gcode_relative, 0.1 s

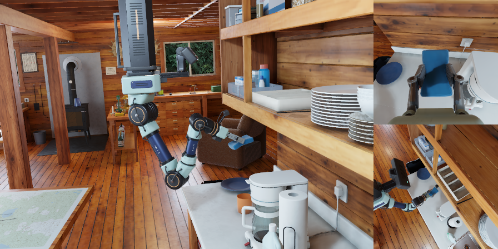R 446 -118 1329, 88 15 -46, 17 -99 1, 48. Base. Camera -36 -1784 1751, 13 97 -19, 99 -15 -5

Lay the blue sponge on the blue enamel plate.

G91 G1 X5.9 Y19.0 Z-11.8 A0.3 B0.7 C0.7 S47.7
